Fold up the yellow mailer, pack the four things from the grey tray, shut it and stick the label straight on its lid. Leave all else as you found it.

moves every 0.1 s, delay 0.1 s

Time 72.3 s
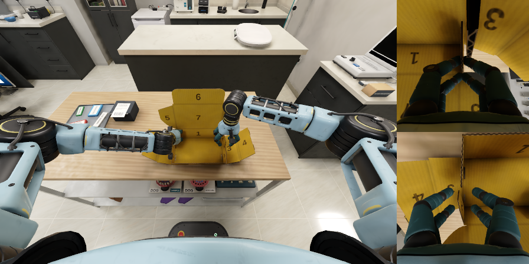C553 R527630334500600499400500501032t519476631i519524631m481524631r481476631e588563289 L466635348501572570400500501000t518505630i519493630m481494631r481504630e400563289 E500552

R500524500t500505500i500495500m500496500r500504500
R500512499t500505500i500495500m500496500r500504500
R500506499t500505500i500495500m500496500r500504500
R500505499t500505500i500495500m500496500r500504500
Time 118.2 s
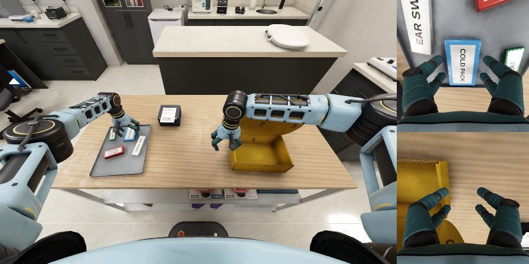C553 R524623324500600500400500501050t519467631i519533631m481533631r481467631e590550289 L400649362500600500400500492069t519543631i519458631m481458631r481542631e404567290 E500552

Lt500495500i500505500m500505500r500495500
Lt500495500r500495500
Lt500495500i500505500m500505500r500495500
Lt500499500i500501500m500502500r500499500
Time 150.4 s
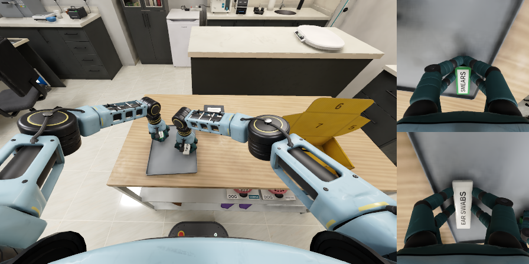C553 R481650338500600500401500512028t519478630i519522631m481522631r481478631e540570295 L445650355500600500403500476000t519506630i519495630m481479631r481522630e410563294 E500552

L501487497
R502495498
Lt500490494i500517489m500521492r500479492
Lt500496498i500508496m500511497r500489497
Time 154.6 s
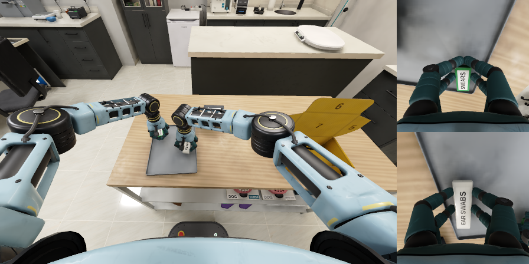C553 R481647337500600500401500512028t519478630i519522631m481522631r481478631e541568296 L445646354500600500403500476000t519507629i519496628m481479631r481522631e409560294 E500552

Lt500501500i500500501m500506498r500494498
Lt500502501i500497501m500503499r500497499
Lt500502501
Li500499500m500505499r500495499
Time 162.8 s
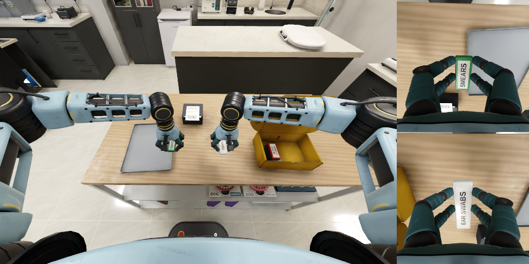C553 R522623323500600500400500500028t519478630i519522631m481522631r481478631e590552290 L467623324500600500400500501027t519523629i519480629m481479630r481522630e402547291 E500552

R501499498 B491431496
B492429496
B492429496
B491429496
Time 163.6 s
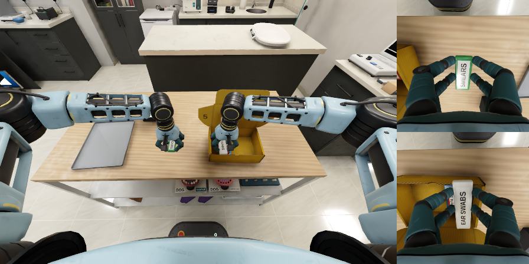C553 R522623323500600500400500500028t519478630i519522631m481522631r481478631e589552290 L467623324499600500400499501027t519523629i519480629m481479630r481522629e401547291 E500552

B493443497
B494448497
B494454498
B495460498
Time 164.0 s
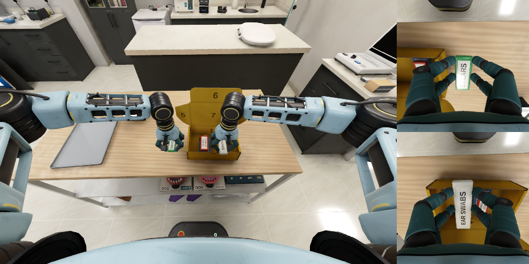C553 R522623323500600500400500500028t519478630i519522631m481522631r481478631e588552290 L467623324499600500400499501027t519523629i519480629m481479630r481522629e401547291 E500552

B496467498
B497475498
B498483499
B499491500
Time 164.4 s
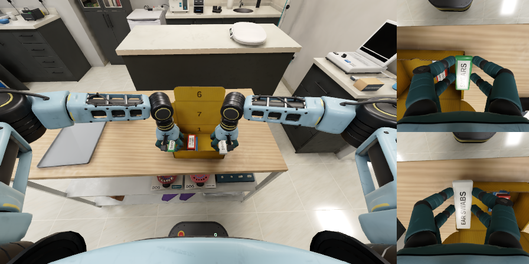C553 R522623323500600500400500500028t519478630i519522631m481522631r481478631e588552290 L467623324499600500400499501027t519523629i519480629m481479630r481522629e400547291 E500552

hold
hold
hold
hold
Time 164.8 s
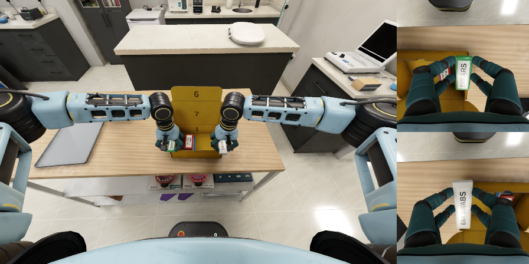C553 R522623323500600500400500500028t519478630i519522631m481522631r481478631e589552290 L467623324500600500400500501027t519523629i519480629m481479630r481522630e401547291 E500552

hold
R481501516
R460504532500501500500
R447513541
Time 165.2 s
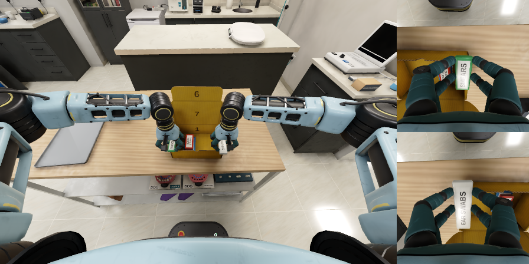C553 R521623324500600500400500500028t519478630i519522631m481522631r481478631e588552290 L467623324499600500400499501027t519523629i519480629m481479630r481522629e401547291 E500552

R450524538500502500500
R466538525
R483548512e469523504
R495552503
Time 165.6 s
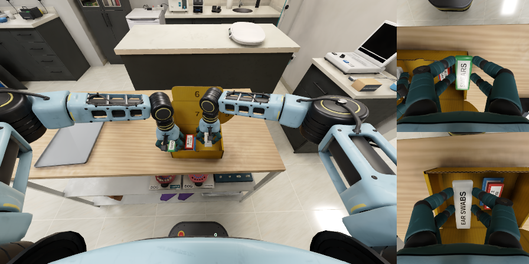C553 R506630337501600499400501502028t519478630i519522631m481522631r481478631e570558297 L467623324500600500400500501027t519523629i519480629m481479630r481522629e402547291 E500552

R500550499t500513496i500476490r500521492
R501541499
R501530499t500510497i500482493m500483494r500516494
R501517499t500503499i500494498m500494498r500506498
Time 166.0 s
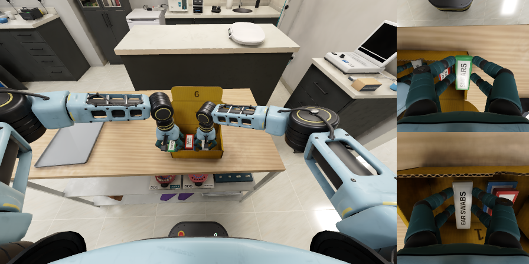C553 R504646338500600499400500502028t519478630i519522631m481522631r481478631e563565297 L467623324500600500400500501027t519523629i519480629m481479630r481522630e401547291 E500552

Rt500499500i500501500m500501500r500499500
Rt500497500i500503500m500503500r500497500
Rt500495500i500505500m500505500r500495500
Rt500494500i500507500m500506500r500494500
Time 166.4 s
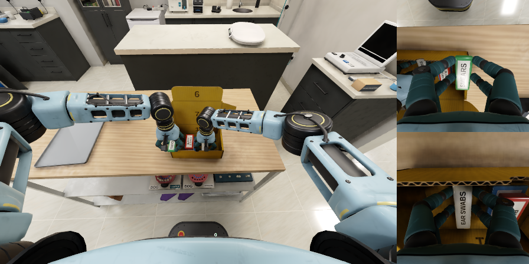C553 R505651338500600500400500502033t519476631i519524631m481524631r481476631e563568296 L467623324500600500400500501027t519523629i519480629m481479630r481522629e402547291 E500552

R500500499i500505500
hold
R500495499m500501500
R501472499
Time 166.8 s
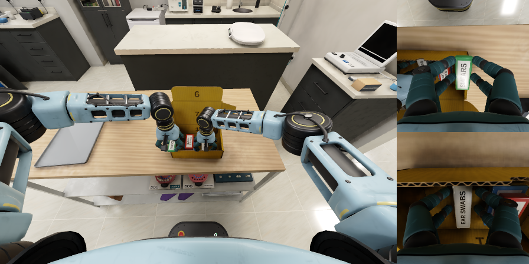C553 R504651338500600500400500502044t519470631i519530631m481530631r481471631e563568296 L467623324500600500400500501027t519523629i519480629m481479630r481522629e402547291 E500552

R501446499t500504500i500495500m500495500r500505500
R505426499500498500500e519462503
R511419500500492500500t500504500
R526422501500478500500t500504500i500496500m500495500r500504500
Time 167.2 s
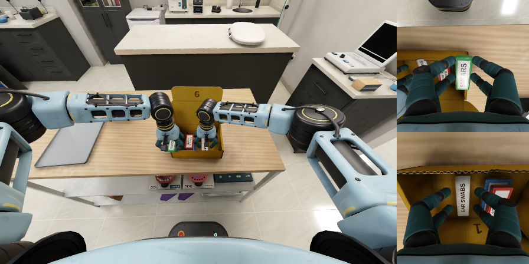C553 R505638338500600500400500502038t519473631i519527631m481527631r481473631e567561297 L467623324500600500400500501027t519523629i519480629m481479630r481522629e402547291 E500552

R541429502499462500500t500504500i500496500r500504500 L504499501
R554434504499450500500t499500500i500498500m500498500r500502500 L525500509
R558438507499444499500t500505499i500491498m500491498r500509498e539474484 L549501519
R552443513500439499500t500502500i500497499m500496499r500503499e526477488 L568502527500501500500
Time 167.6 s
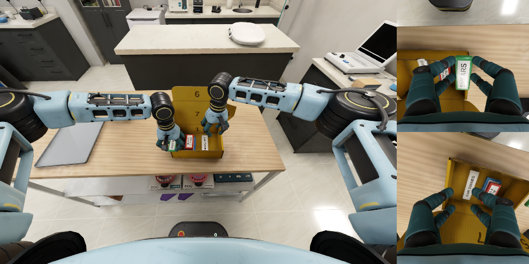C553 R516613339499600500405500469030t519476631i519523631m481523631r481477631e579550295 L469623325500600500400500501027t519523629i519480629m481479630r481522630e404547292 E500552

R541449520500436499500t500508498i500489497m500489497r500511497e512480493 L575503530
R527457528499434500500t500499501i500503501m500504501r500497501e496484500 L575506529
R516464535499436500500 L569512527502501499500
R508477547498448500500 L550524518
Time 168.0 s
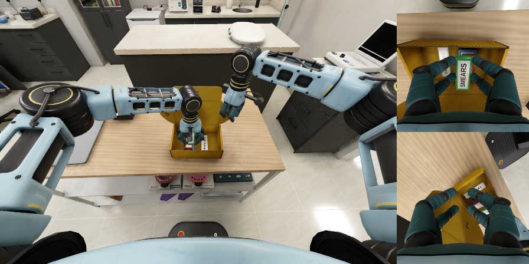C553 R530596345499600500448500415019t519481630i519516629m481516629r481484629e585543291 L491624334499600499400499501027t519523629i519480629m481479630r481522630e425550300 E500552

R503489557498463500500m500503501 L528537510
R500498548498478500500 L510545503e524525497
R498501529 L501548501
L499541499
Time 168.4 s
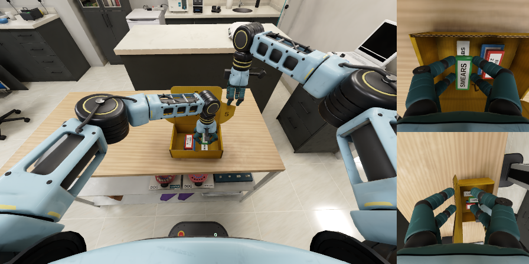C553 R532590361499600496495496400027t519478631i519521631m481522631r481479631e570542297 L504634338499600499400499502027t519523629i519480629m481479630r481522630e442558299 E500552

L500532498t500491497i500515495m500516494r500483494
L500520498t500496499i500507498m500508498r500492498
Lt500501500i500499500m500499500r500501500
Lt500503500i500498500m500497500r500503500
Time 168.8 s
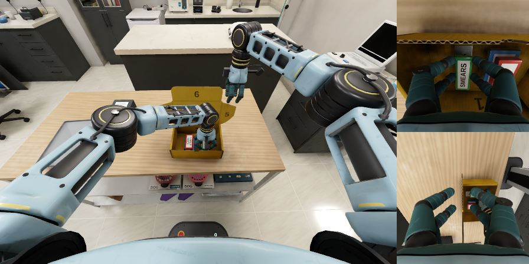C553 R532591364499600496498496400028t519478631i519521631m481522631r481479631e567542297 L504647339500600500400500502027t519523629i519480629m481479630r481522630e445564298 E500552

Lt500503500i500497500m500497500r500503500
hold
L499498499i500497500m500497500
L499480499t500501501i500496501m500496501r500502501
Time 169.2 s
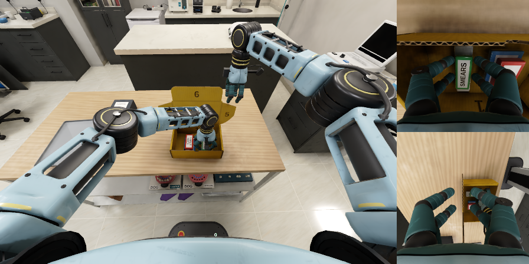C553 R532591364500600496498496400028t519478631i519522631m481522631r481479631e567542297 L504648339500600500400500502033t519527630i519477630m481476630r481525630e445565298 E500552

L499454499i500500501m500500501r500500501
L492433499500503500500t500497501i500502501m500503501r500497501e479464507
L482424500500508500500i500503501e472457506
L464431500499517500500t500496500m500503500r500496500
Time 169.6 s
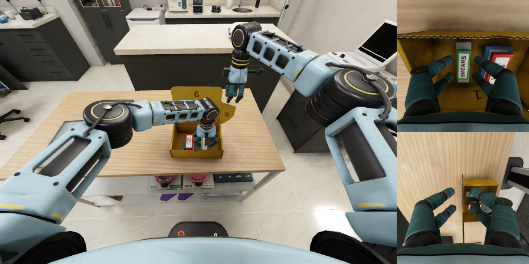C553 R532591364500600496498496400028t519478631i519522631m481522631r481479631e567542297 L504637339500600501400500503035t519527630i519476631m481475631r481526631e441559299 E500552

L447441501499526500500t500499500i500502500m500503500r500498500
L433452502499533500500t500495499i500509498m500509498r500491498
L426457503500537500500t500500501i500502500m500501500r500499500
L424459504500538501500t500495499i500508498m500508498r500492498e441482482
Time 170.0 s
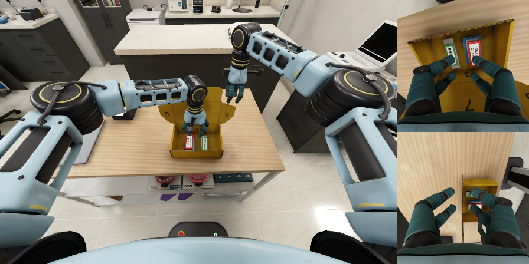C553 R532591364500600496498496400028t519478631i519522631m481522631r481479631e567542297 L490617339501600501404500527028t519523630i519479631m481479631r481521631e425548299 E500552

L425459504499539501500t500500501i500496501m500496501r500503501e446482478
L435459510499544501500e461484481
L449459517499551501500m500495501e478489488
L465461526500558501500t500501500e497491497
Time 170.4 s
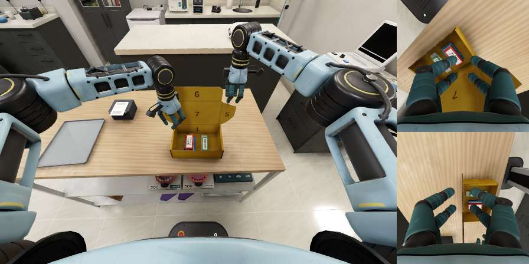C553 R532591364500600496498496400028t519478631i519522631m481522631r481479631e567542297 L467603342501600501424500565024t519521631i519481631m481480631r481519630e407542293 E500552

L479465533500563501500e513492505
L489475543499554501500r500501500
L496487553498540500500
L500497552497525500500
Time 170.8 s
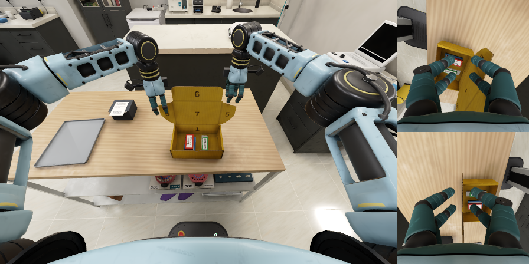C553 R532591364500600497498497400028t519478631i519522631m481522631r481479631e567542297 L457592352501600500480501598028t519522631i519478631m481478631r481521631e408539293 E500552

L501501536498513500500
hold
hold
hold
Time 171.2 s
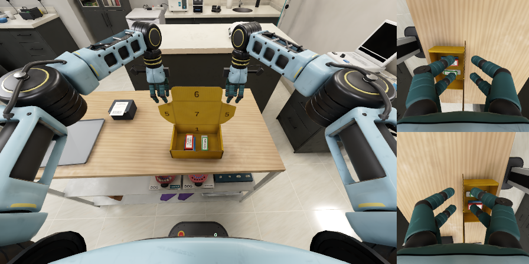C553 R532591364500600496498496400028t519478631i519522631m481522631r481479631e567542297 L457591365501600495502505600028t519522631i519478631m481478631r481522631e423541298 E500552

hold
hold
hold
R500511496501500500500t500505500i500496500m500495500r500504500 L501511495502500501500t500495500i500505500m500505500r500495500
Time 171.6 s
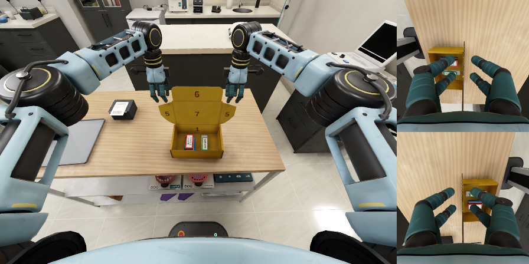C553 R532591364500600497498497400028t519478631i519522631m481522631r481479631e567542297 L457591366500600496502504600028t519522631i519478631m481478631r481522631e424541298 E500552

R499522492503500499500 L500521491504500501500
R499531491t500501500i500498500m500498500r500502500 L499531491t500498499i500504499m500503499r500497499
R499532493502500500500t500505499i500492498m500492498r500508498 L499532493t500494498i500510497m500509497r500491497
R500525496t500505500i500496500m500495500r500504500 L500526496t500496500i500505500m500504500r500496500
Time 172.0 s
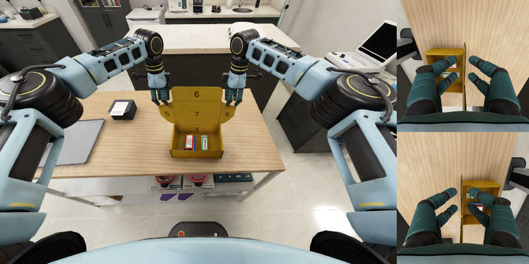C553 R532597363500600499498499400021t519482631i519518631m481518631r481482631e570545297 L457596365499600499502501600020t519518631i519482631m481482631r481518631e419543298 E500552

R500516499 L500516498t500497501e502504501
R501509499t500504500i500498501m500497501r500502501 L500509499t500498501i500502501m500501501r500499501e503501500
R501505498t500505500i500497501m500496500r500503501 L500505498t500496501i500503501m500503501r500497501
R500504498t500505500i500496500m500495500r500504500 L500504498t500495500i500504500
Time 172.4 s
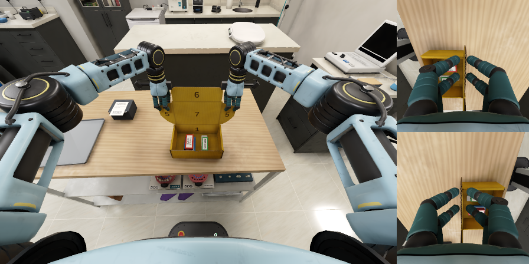C553 R532603363500600499498499400011t519487631i519514631m481513631r481486631e571548296 L457603364499600500502500600011t519514631i519487631m481486631r481514631e418545297 E500552

R500504498t500504500i500495500m500495500r500505500e496498501 L500504498t500495500i500505500m500504500r500496500
R500505499t500505500i500495500m500495500r500505500e496500501 L500505499t500494500i500505500m500505500r500495500
R500504498500502500500t500505500i500496500m500495500r500505500 L500505498500498500500t500495500i500505500m500505500r500495500
R499503494501514500500t500499500i500498500m500501500r500505500 L501503493501486500500t500501500i500499500m500505500r500495500
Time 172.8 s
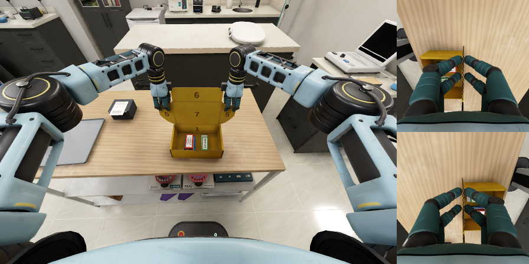C553 R532605363500600499498499400001t519492631i519510631m481509631r481491631e572547297 L457604364499600500502500600001t519509631i519492631m481490631r481510631e418545298 E500552

R498503489501528500500t500503498i500495498m500494497r500504498 L502503488501472500500t500497499i500505498m500503499r500497499
R497503485501539500500t500509496i500486494m500485493r500512494 L503502485501461499500t500491495i500514493m500511494r500489494
R496502483501543500500t500515492i500480489m500477487r500518489e512498496 L504502484501457499500t500484492i500520489m500519489r500482490
R494502483502545501500t500516492i500480489m500476487r500519489 L506501483502456499500t500483492i500521488m500522488r500480489
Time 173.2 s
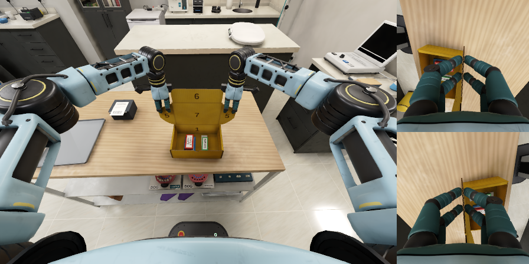C553 R532606360500600500475500403000t519492631i519507631m481509631r481494631e574548296 L457606362499600501478499598000t519508631i519493631m481492631r481507631e415546297 E500552

R492502482503545502500r500518490 L508501482503455499500t500484492m500521488e488497495
R490502482504545502500t500514493 L510502482504455498500e488496495
R489502482505545503500 L511502482505455497500e490494496
R487503484505545503500 L512502484505456497500
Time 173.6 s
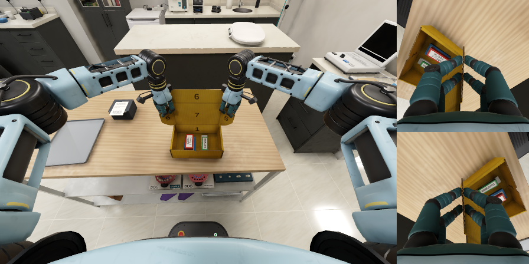C553 R530606355500600504431503427000t519493631i519507630m481508631r481494630e579547294 L459606357499600504434496575000t519507631i519494631m481493630r481506630e411544295 E500552

R487503486505545504500 L513502485505456496500
R486503487506544505500 L513503487506456495500
R486504487507543506500 L514504487507457494500
R486506485511541507500 L513506485511460493500
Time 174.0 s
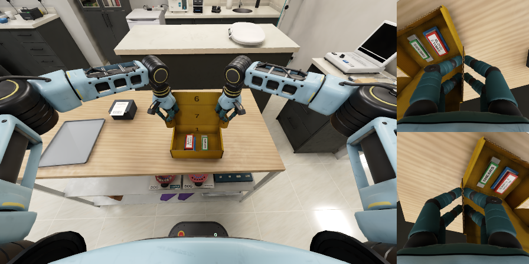C553 R526607351500599511405503470000t519493631i519507630m481507631r481494630e582547293 L463607352500599511406496534000t519507631i519494631m481493630r481507630e408543294 E500552

R488509482515536507500 L512509482515464493500e487498493
R491515477523526506500 L508515477522473493500e480498489
R495521472529516504500 L505521472529483495500
R498526470533506502500 L501526470533494497500
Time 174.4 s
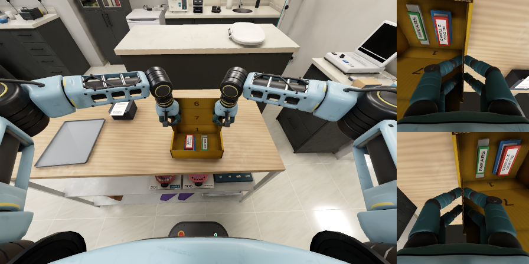C553 R522610346501596527401497511000t519493631i519506630m481507631r481494630e586548292 L467610347500596527400502492000t519507631i519494631m481493630r481507630e404543292 E500552

R500530471534499500500 L499530471535501500500
R501533474535495497500 L498532474535506502500
R502533477533493495500e501527498 L498532477533507504500t500488495i500516492m500516492r500486493
R501524484524494496500e497521500 L499523484524506503500t500496499i500506498m500506498r500495498
